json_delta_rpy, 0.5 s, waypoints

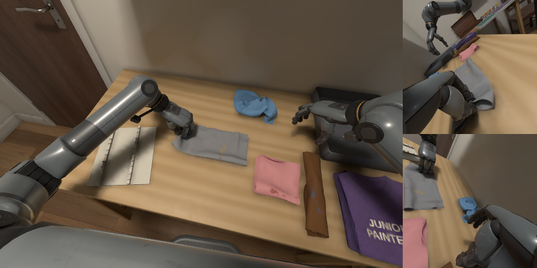R 501 -271 120, 3 1 -100, 84 55 3, 72, tips 17 2 124, 28 91 125, 6 91 124, -17 91 121. L 496 129 20, -1 -9 -100, 10 99 -9, 0, tips 16 -35 124, 24 -49 125, 6 -49 125, -13 -48 121. Base. Head 8 55. Camera 122 10 580, 57 8 -82, 14 -99 0

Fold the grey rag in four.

{"right": {"position": {"x": -0.1, "y": 0.0, "z": 0.1}, "thumb": {"thumb_x": 0.1, "thumb_y": 0.1, "thumb_z": 0.0}, "index": {"index_x": -0.4, "index_y": 0.2, "index_z": 0.0}, "middle": {"middle_x": 0.0, "middle_y": -0.1, "middle_z": 0.0}, "ring": {"ring_x": 0.3, "ring_y": -0.7, "ring_z": 0.0}}, "left": {"position": {"x": -0.5, "y": -4.0, "z": 19.7}, "rotation": {"roll": -0.1, "pitch": 0.0, "yaw": 0.0}, "thumb": {"thumb_x": 2.1, "thumb_y": -17.7, "thumb_z": -5.7}, "index": {"index_x": -1.0, "index_y": 9.5, "index_z": -3.9}, "middle": {"middle_x": 0.0, "middle_y": 5.4, "middle_z": -2.7}, "ring": {"ring_x": 0.0, "ring_y": -0.3, "ring_z": 0.0}}}
